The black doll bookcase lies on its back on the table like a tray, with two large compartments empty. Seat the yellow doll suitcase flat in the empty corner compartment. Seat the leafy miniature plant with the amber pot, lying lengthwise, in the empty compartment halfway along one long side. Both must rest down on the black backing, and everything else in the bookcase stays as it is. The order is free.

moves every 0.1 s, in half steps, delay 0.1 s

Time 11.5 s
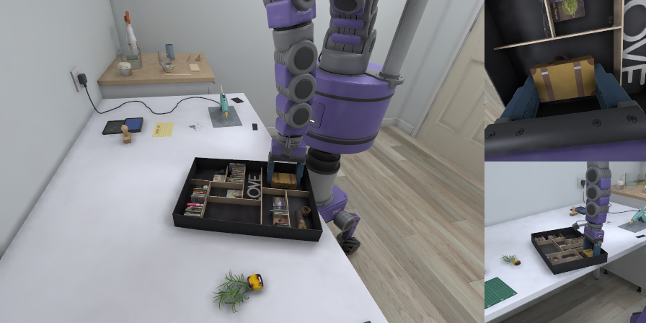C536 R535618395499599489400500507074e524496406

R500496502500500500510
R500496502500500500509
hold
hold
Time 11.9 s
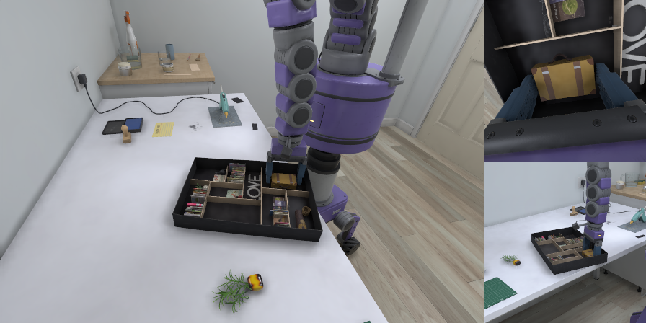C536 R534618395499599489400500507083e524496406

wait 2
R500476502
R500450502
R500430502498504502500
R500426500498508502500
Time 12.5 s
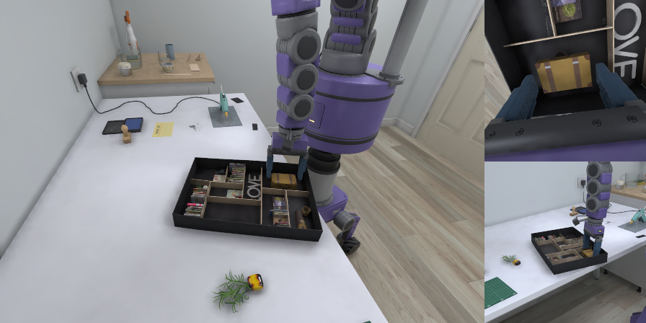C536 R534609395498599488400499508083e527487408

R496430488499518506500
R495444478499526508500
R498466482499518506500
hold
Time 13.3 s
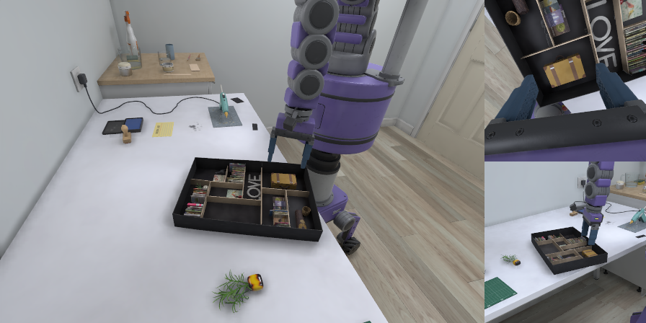C536 R533597391491599488403494522083e535475408

R502498500498502500493e484506512
R496490472497514505500e510498484
R488486443495526509500
R484486428493530511493
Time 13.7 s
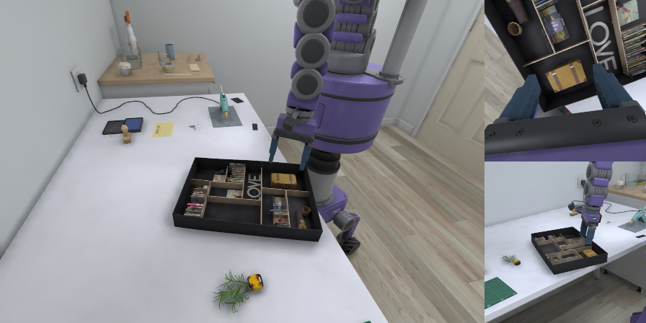C536 R532596385487598487406492532076e537475405

R481486424491532511500
R486488429489532512493
R487490433487532512500
R485490433487532512493
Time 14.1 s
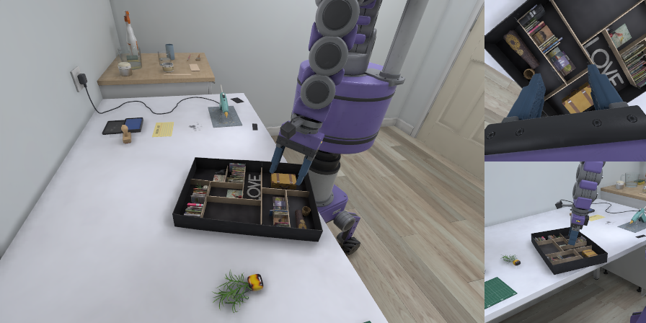C536 R530595371477596485415488551062e545475396

R487494433486532512500
R484496428486532512497
R483500422486532512500
R485502417484530512500
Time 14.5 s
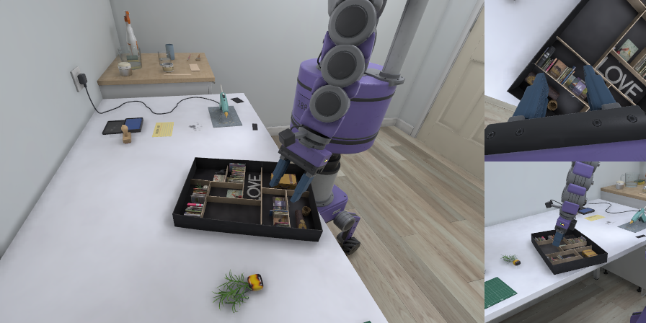C536 R526595354465592484434487574052e550481386

R484502413482530513500
R483504405480530513500
R483506403480528513500
R483508407482526513500
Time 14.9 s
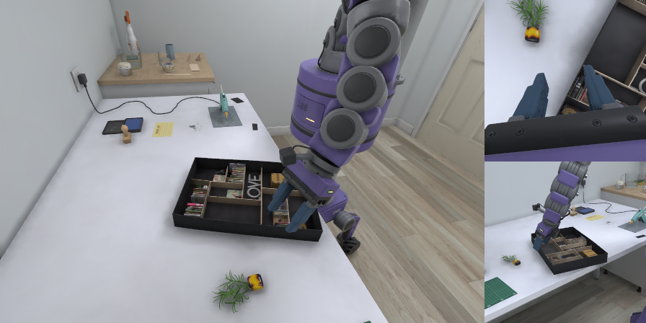C536 R522597337455588483451492587052e555487378

R484506411481524511500
R488504431483518508500
R492500455487510508500
R495498478493504505500
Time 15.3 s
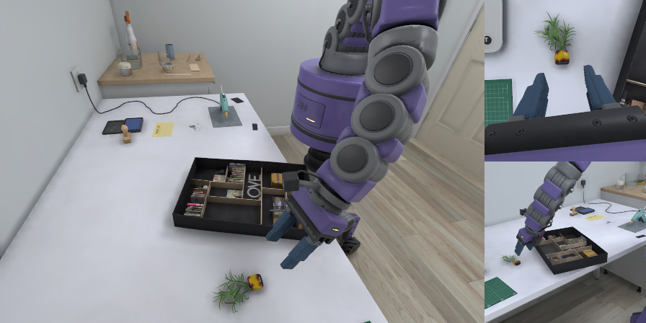C536 R519600320447583482466499594052e565500366

hold
hold
hold
hold
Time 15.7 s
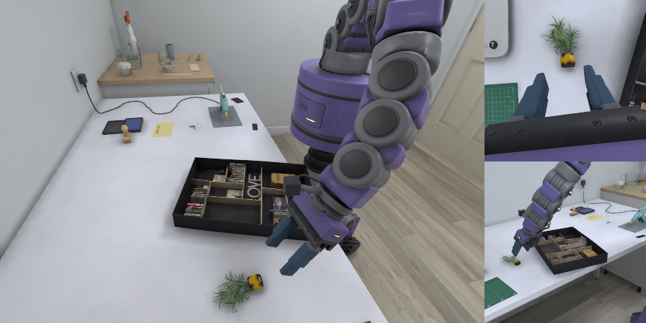C536 R519600318446582481466500594052e566500366

R500496502
R496502503
R486516502500502500500
R476532499500504500500
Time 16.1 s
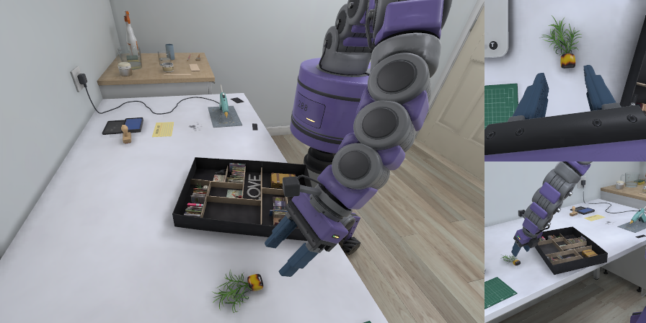C536 R518602318446582481467500594052e565502365

R469546496500504500500
R469548496
R473540494498500500500
R479534497498500500493
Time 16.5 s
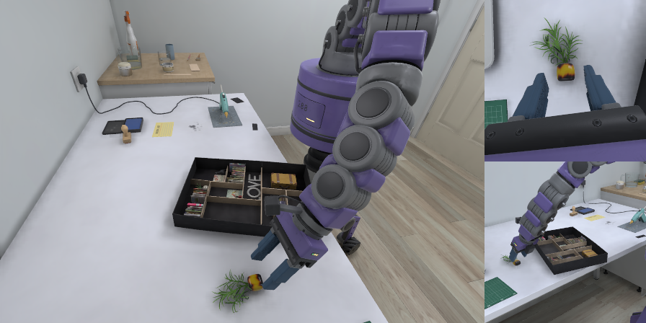C536 R512611317446582483469500595052e563511363

R483526496
R488514498
R494504501498500500493
hold
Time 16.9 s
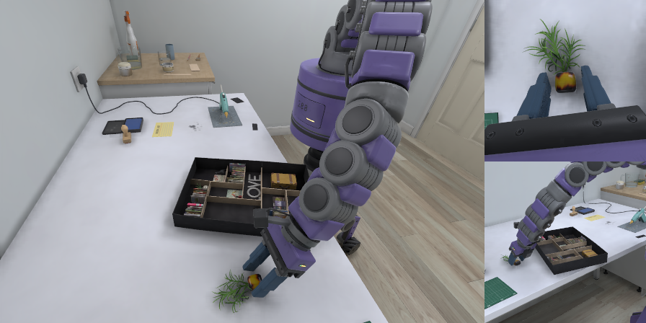C536 R508616316446582482469500595038e560518362

R503498504500498500493
R503498504
R501496504500500500493
hold
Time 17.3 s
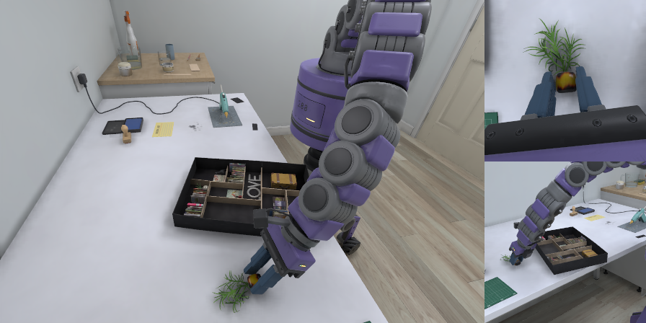C536 R508616316446582482469500595030e560518362

R501486504
R503464504
R502440502500502500493
R498422502500506500500
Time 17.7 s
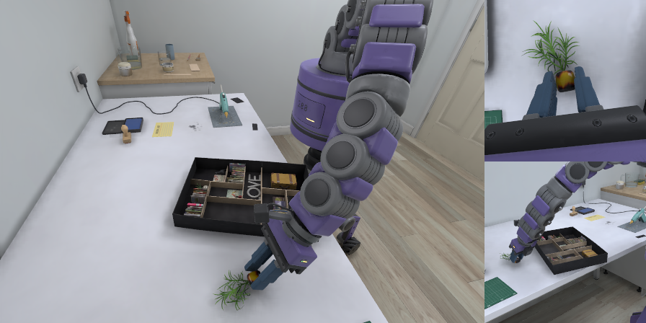C536 R508610316446582482469500595028e560512363

R497420519500512500500
R497434549500520500500
R495454577502526502500
R490478600502528502500
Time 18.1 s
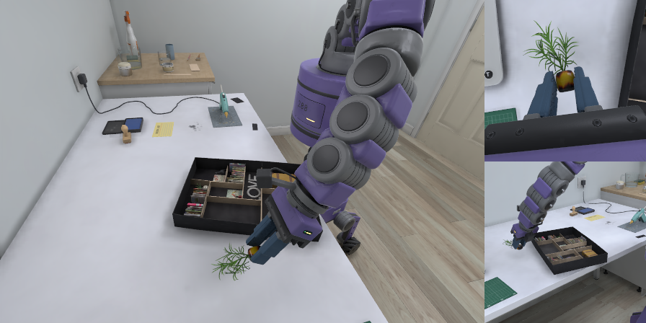C536 R507597325444582489482501598027e559498367

R491492608502526500500
R491496612502526498500
R489498613502526498500
R491502612502526500500
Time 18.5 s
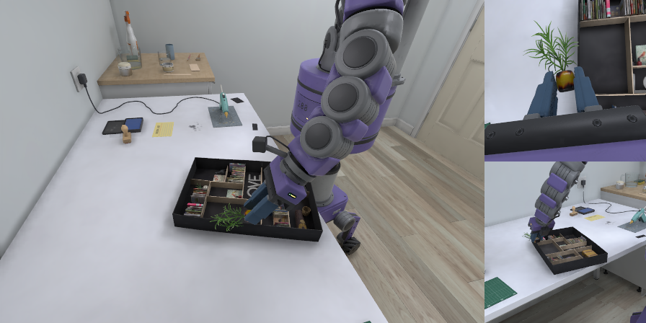C536 R505596348442582499500501600027e551492378

R492508590502524500500
R496520557502516500500
R496524529502510500500
R500514512
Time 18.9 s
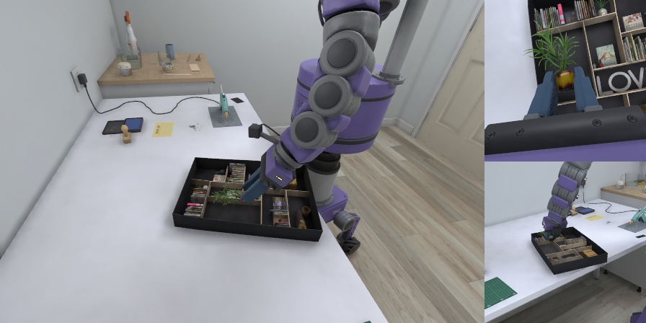C536 R504600361443582507512500599027e547494382

hold
hold
hold
hold
R503504504500510500500
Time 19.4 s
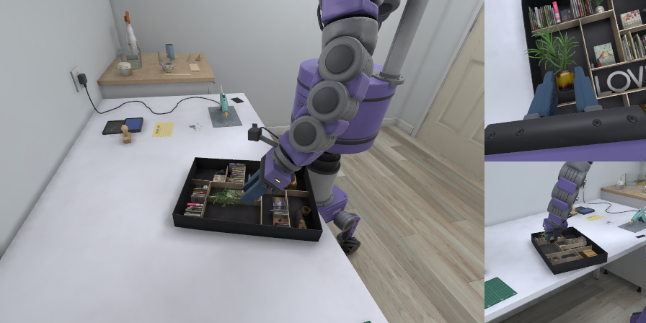C536 R504601361443582507512500599027e547494382

R503514504500518502500
R502526502500516502500
R505538503500512502500
R503544504
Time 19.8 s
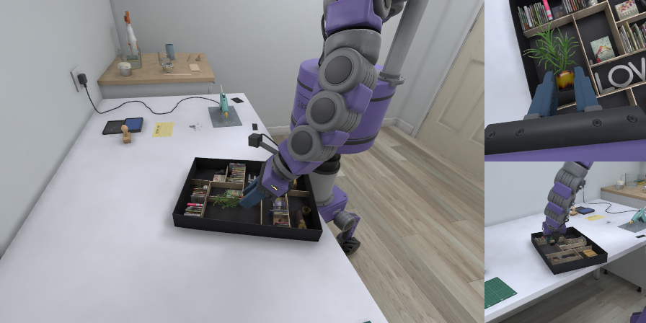C536 R504607361444581515525499597027e550501377

R502544502500502500500
R503540504
R502528502
R502512502
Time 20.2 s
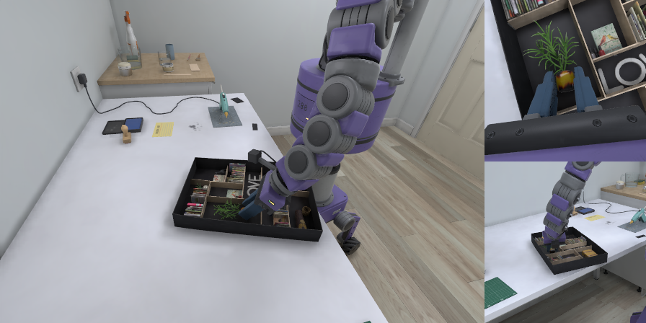C536 R504615361444581516526499597027e552510374

hold
hold
R500500502500500500513
hold
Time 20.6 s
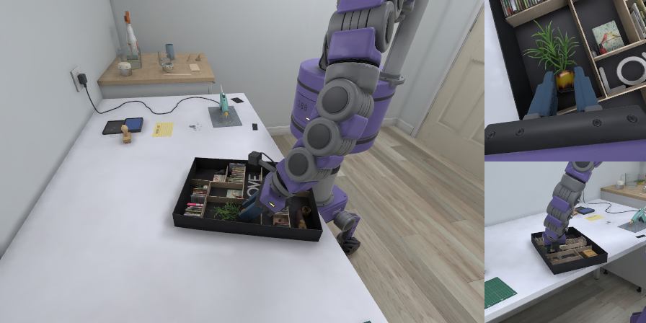C536 R504616361444581515525499597027e552510374

hold
hold
R500486502
R500466502
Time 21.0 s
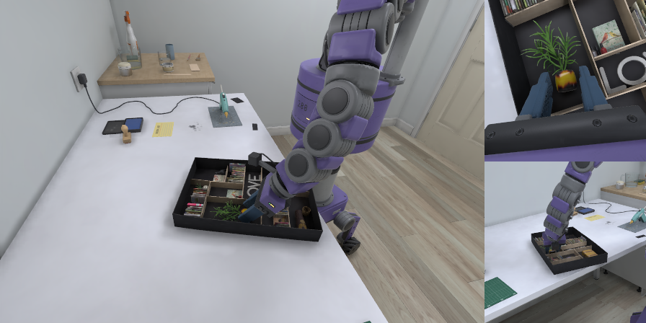C536 R504615361444581515525499597040e552509374

R503444504
R501428504
R501422510
R506420515
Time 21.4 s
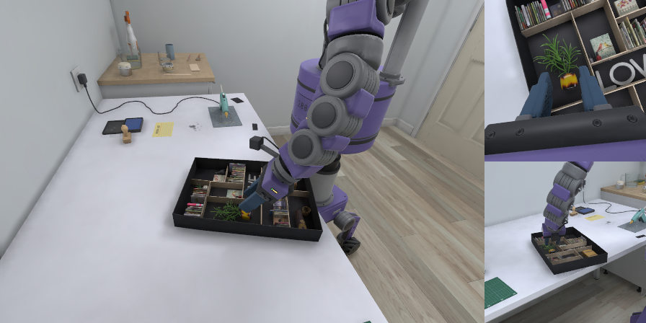C536 R505601361444581515525500597040e550496379

R516424526500500500540
R528430543502500500540
R538438559502502500540
R548448570502502498540
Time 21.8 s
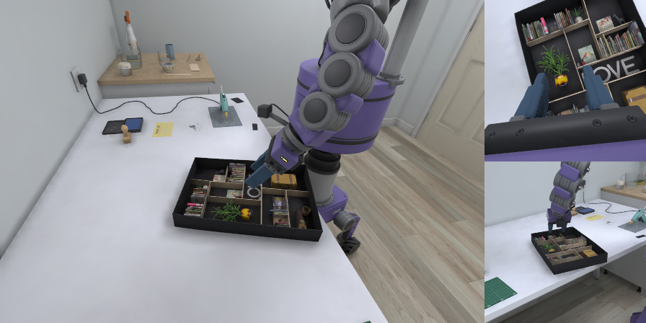C536 R509588367443581514524501597054e548485386

R548454572502502498536e513450535
R545460566e520454528
R540466555
R530478542
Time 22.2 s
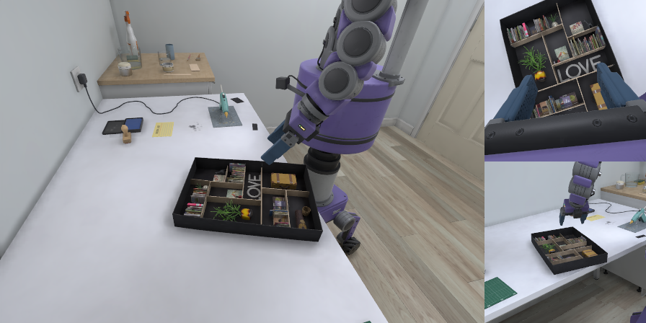C536 R520578383444582514524501597094e550471398

R515486524
R508494513
hold
hold
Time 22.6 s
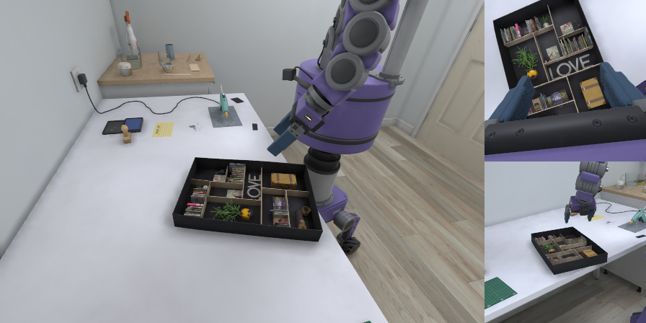C536 R522576385444582514525500597094e550470400

hold
hold
hold
R501498504
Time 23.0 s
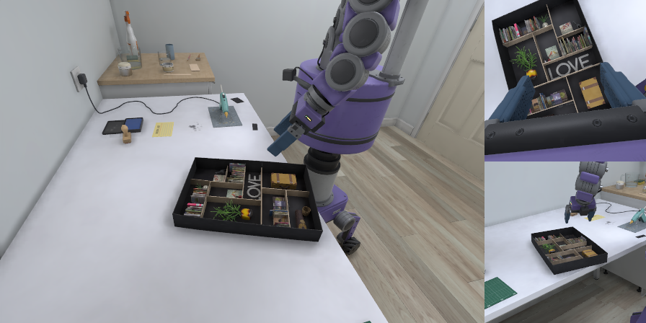C536 R522576385444582515525500597094e550470400

hold
hold
hold
hold
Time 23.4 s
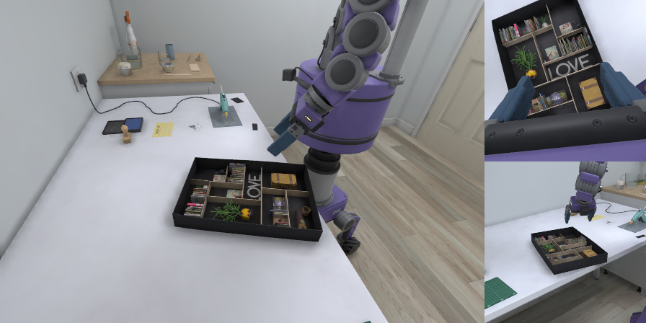C536 R522576386444582515525500597094e550470400

done
